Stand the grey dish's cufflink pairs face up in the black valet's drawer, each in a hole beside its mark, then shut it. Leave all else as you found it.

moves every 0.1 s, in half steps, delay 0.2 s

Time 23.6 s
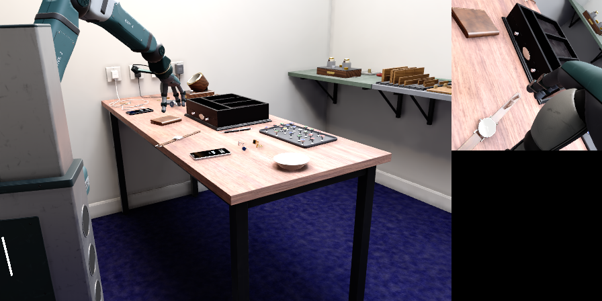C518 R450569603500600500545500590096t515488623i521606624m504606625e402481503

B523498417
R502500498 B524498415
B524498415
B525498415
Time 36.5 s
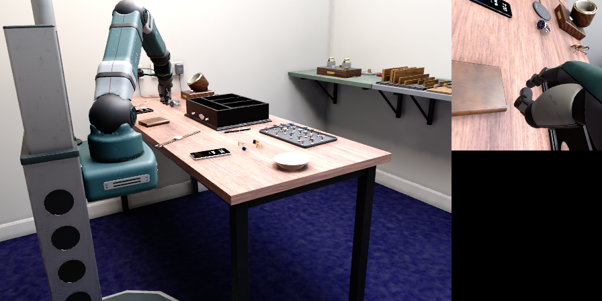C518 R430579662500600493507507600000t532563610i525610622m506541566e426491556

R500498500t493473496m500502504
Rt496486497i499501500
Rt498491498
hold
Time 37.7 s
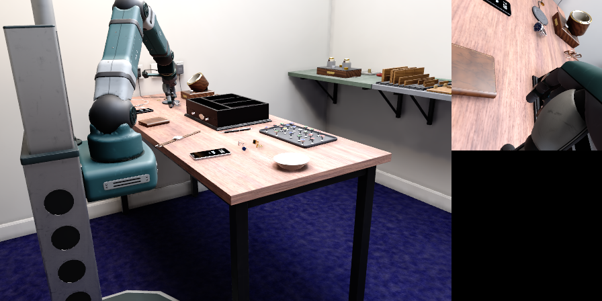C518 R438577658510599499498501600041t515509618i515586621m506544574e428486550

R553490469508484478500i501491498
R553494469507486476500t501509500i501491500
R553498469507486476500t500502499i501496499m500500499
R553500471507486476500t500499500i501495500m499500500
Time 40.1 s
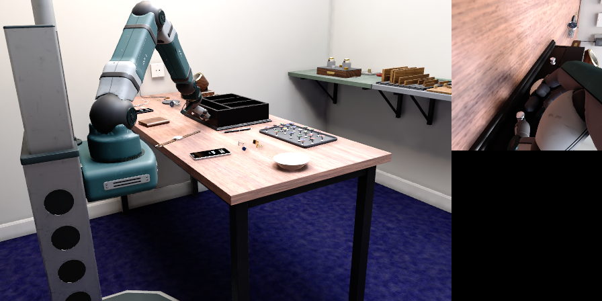C518 R474595656563573527453509588008t517531606i518563608m506543574e439492555

R502500502500500500500
R502500500
Rt500505500i500495500
hold
Ri500495500
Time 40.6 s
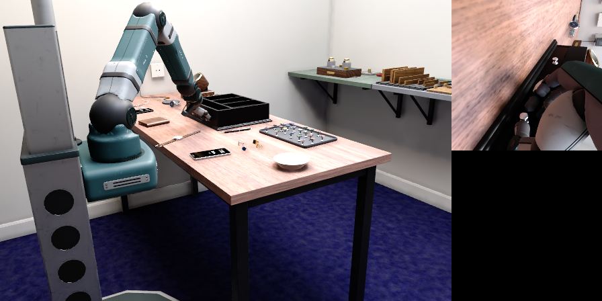C518 R475596657563572527452509588008t517531606i518563608m506543574e439493556

Rt500499500i500495500
Rt500497500i500495500
Ri501495500
Rt501503499i501497498
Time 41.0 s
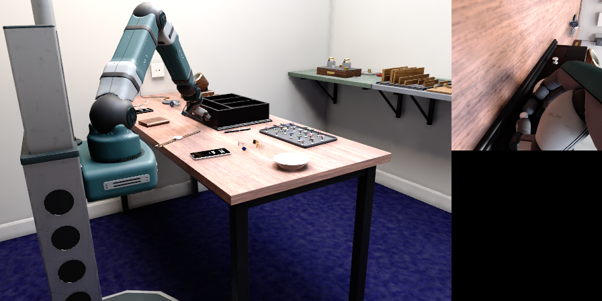C518 R475596657563572527453509588002t517534607i518557608m506543574e439493556

Rt501511495i502491494m500500497
Rt502518491i503486489
Rt502519489i503483487m500500497
Rt502519488i504481486m500500497
R498500498t502517490i503484489m500500497
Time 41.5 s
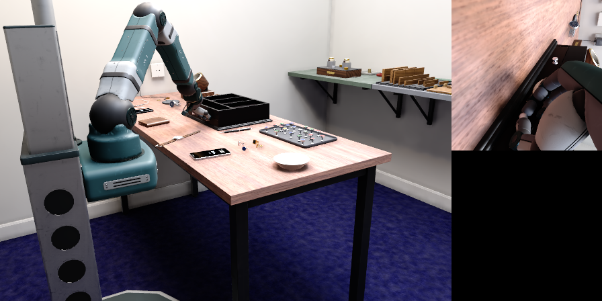C518 R475596657563572527453509588000t518534606i519555608m506543572e439493556

R493502495t501514492i502486491m500500497
R479502488500498500500t502515491i503485490m500500497
R463502479500494500500t502517490i503483488m500500497
R456502474500494500500t503519488i504482486m500500497
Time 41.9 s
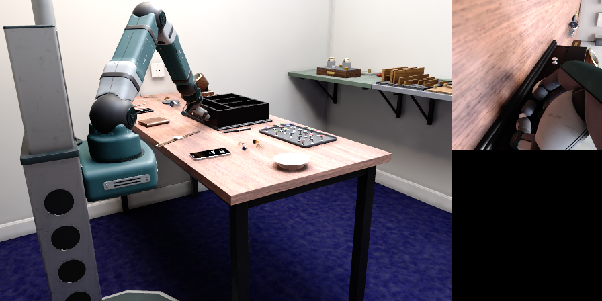C518 R474596656563572527452508588000t518535607i519555608m507543568e439493556

R454502475500494500500t503520487i504481485m500500497
R454502473500492500500
R452502473500492500500m500501498
R452502475498492500500
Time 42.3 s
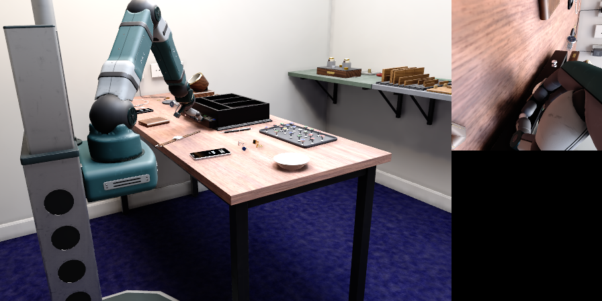C518 R465596651562572530449508585000t518535607i519555609m507544564e436490553

R452502475498492500500
R452502475500492500500
R452502475500492500500
R457502478500492500500i504482486m500501500
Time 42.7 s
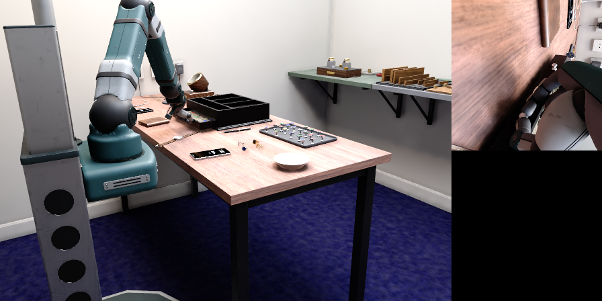C518 R456596646560572533444509582000t518535607i519555609m507544563e432486550

R461502481500494500500
R473502487
R487502495498498500500
hold
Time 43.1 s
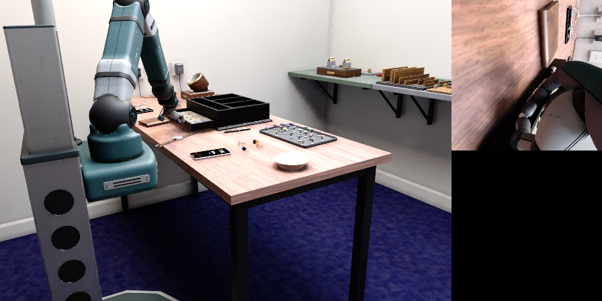C518 R448596642559572536441508580000t518535607i519554608m507545563e429484547

hold
Rt501515491i503486490
Rt500505497i501495497
Rt500499500i500501500
Rt500497500i499503500
Rt501495501i500505499
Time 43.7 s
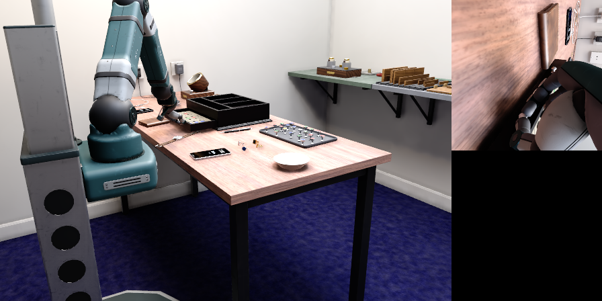C518 R448596642559573536441508580000t518535607i519555609m507545563e429484547

Rt500490501i499512499m500499505
R498500500t500494500i499509499m500498507
Rt499499499i499505500m500498507
R498498498m500500506
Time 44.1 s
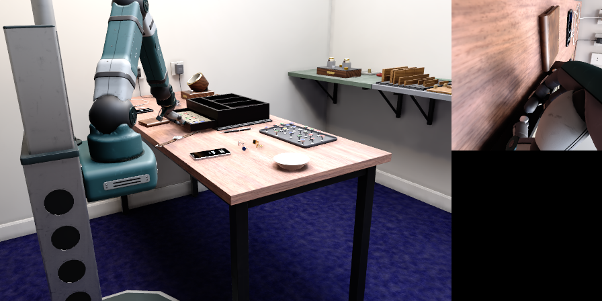C518 R447596642558573536440509580012t518527608i518563608m507545566e429484547

R491486494500498500500m500500504
R481472490m500500503
R481460490499502506500
R486454493499508513500
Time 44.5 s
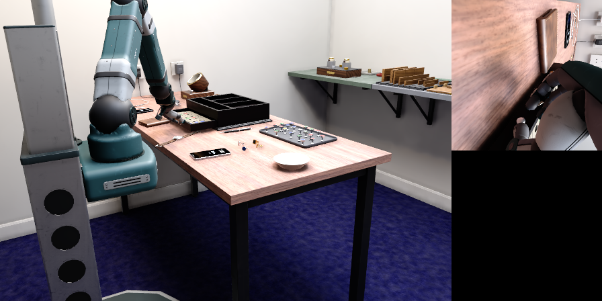C518 R446594641558573537439509579012t517528607i517566608m507543573e428483546

R493454497497514517500
R498454500496518521500
R502458502495520524500
R504460501497522523500
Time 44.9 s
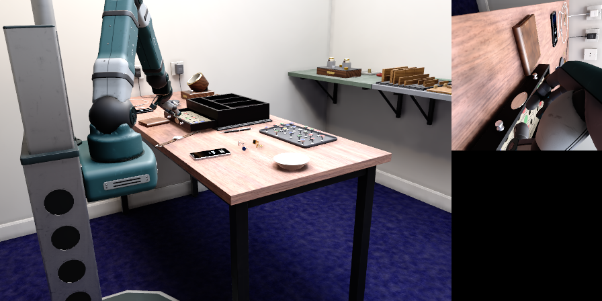C518 R443585640553579532445504583012t517528607i517566608m507543574e427478539

R510468500497524523500
R516480499496524521500
R522490499496526521500
R526496497496526521500
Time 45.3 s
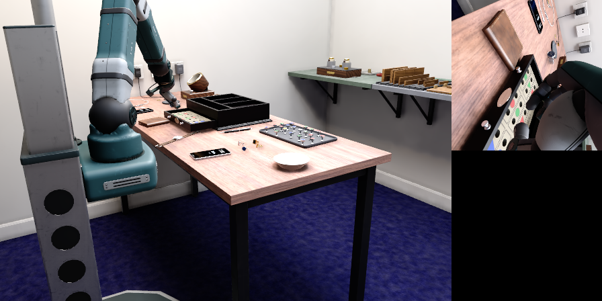C518 R444578639543588521459498591012t517528607i517566608m507543574e427476535

R528498496496528521500
R530498496498528521500
R530500496498528521500
R530500496498528521500
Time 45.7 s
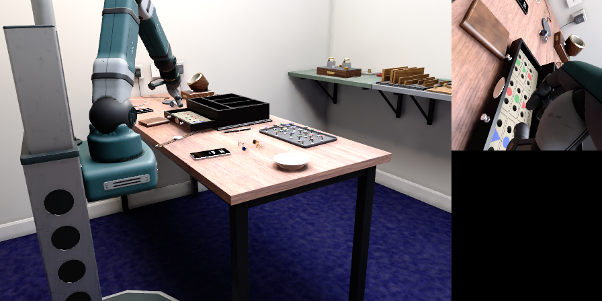C518 R449577638532594511479495598012t517528607i517566608m507543574e428476534

R530498496498528519500
R530498496498528519500
R530498496498530519500
R530500496498530519500
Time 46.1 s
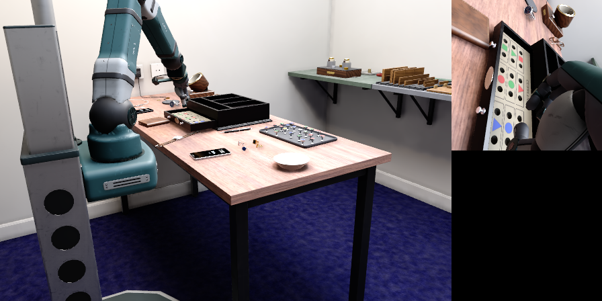C518 R454577637519598504501495600012t517528607i517566608m507543574e431476535

R529500494498528519500
R525500495499524515500
R520500496500518510500
R512500498500512508500
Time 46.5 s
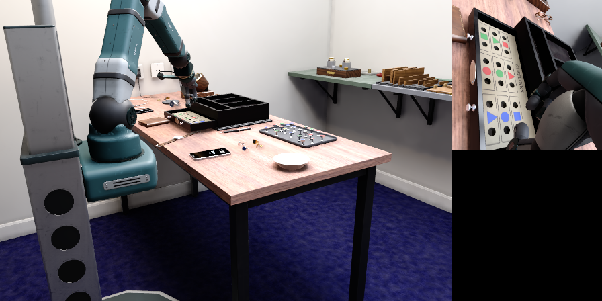C518 R460577636505600500523498597012t517528607i517566608m507543574e433477536

R508500498499506504500
hold
hold
R502500500500500500500
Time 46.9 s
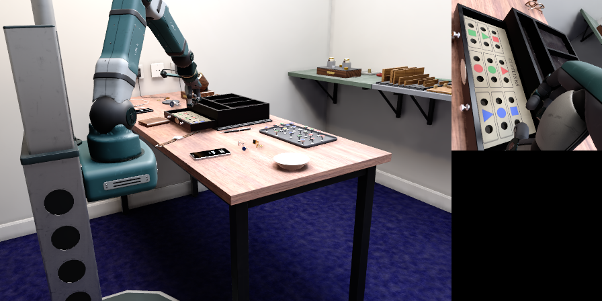C518 R462577636500600500530500595012t517528607i517566608m507543574e434477536

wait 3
Rt501498504i499504506m499500505
Rt501487513i499516515m499503521
Rt502473517i502530516m498524542
Rt499468512i504530509m498555544
Rt499473504i505522501m499553528
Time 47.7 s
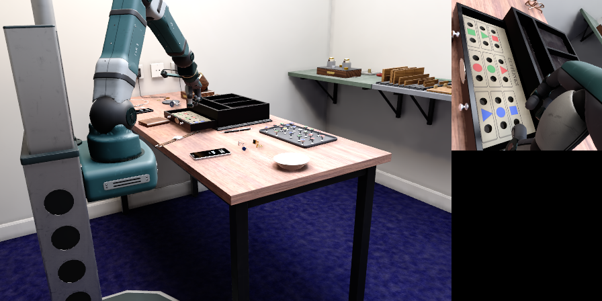C518 R462577636500600500530500595018t518524612i516572616m506543581e434477536

Rt497485499m500539508
Rm500518500
Rt498498499
Ri500501500
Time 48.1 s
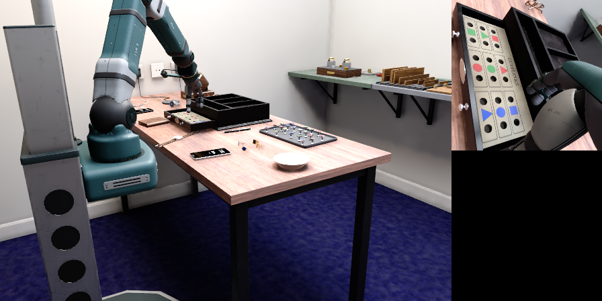C518 R462577636500600500530500595096t517490624i521604624m504598625e434477536

hold
hold
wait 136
R524500487500506500500t500503501i500497501m500497500
R550502473502510500500t500518501i500484501m500488500
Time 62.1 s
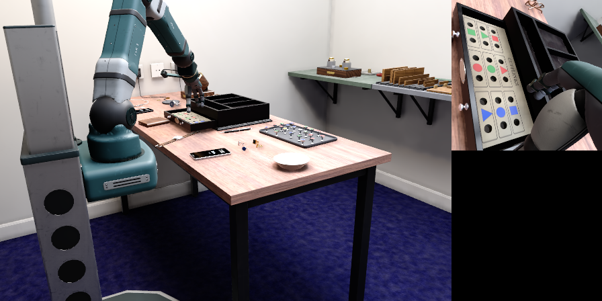C518 R462577636500600500530500595096t515488623i521606624m504606625e434477536

R574506464502514498500t500517501m500487500
R590508461500516498500t500514500i500488500m500488500
R601506463500518498500t500513500i500489500m500488500
R605506464500518498500t500514500i500488500m500488500
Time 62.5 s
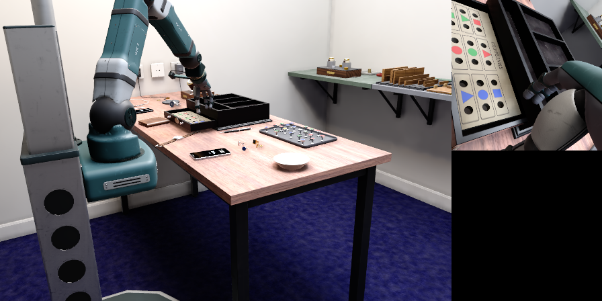C518 R474578630501600500538499593074t515504624i521591625m504594625e436477534

R605508466499518496500t500514500i500488500m500488500
R606508468499516496500t500511500i500488500m500488500
R608506469501516496500t500509500i500488500m500488500
R608506469501516496500t500508500i500489500m500488500
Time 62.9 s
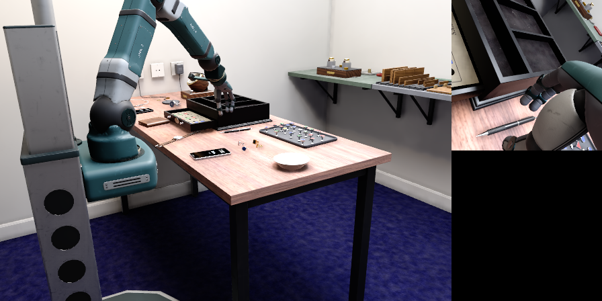C518 R495579623503600500550499587045t515519624i521577625m504580625e443478533

R608508469500516498500t500502500i500494500m500495500
R606508470500516498500t500502500i500497500m500495500
R606508472499514496500t500502499i500497499m500499499
R606506470499514496500t501512497i500491498m500496499
